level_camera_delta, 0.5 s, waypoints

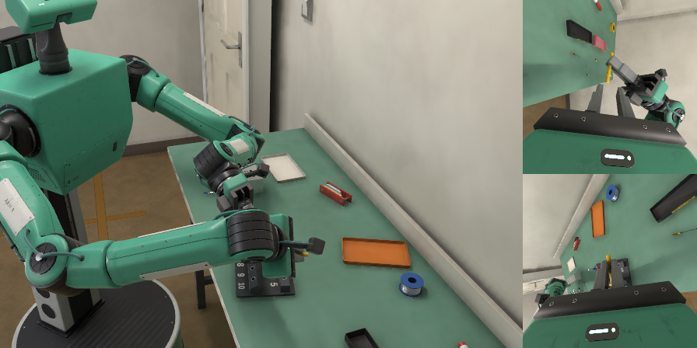R 77 648 774, 43 68 59, 4 64 -76, 7. L 6 629 812, 51 38 -77, 2 -90 -43, 26. Camera 857, 0 51 86, 100 -1 0

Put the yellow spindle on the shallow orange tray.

R500500500500500500493 L522525465500501500500
